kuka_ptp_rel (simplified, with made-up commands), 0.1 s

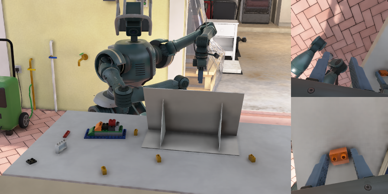R joints 75 33 -78 105 -101 97 19, 435 -111 17, 0 0 -100, 77 -64 0, 45. L joints 125 39 -108 113 -63 85 -75, 388 139 173, 0 0 -100, 61 -80 0, 40. Torso joints 223. Base. Camera 1402 -1509 737, -61 72 -33, 76 65 1

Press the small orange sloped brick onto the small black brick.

; hold
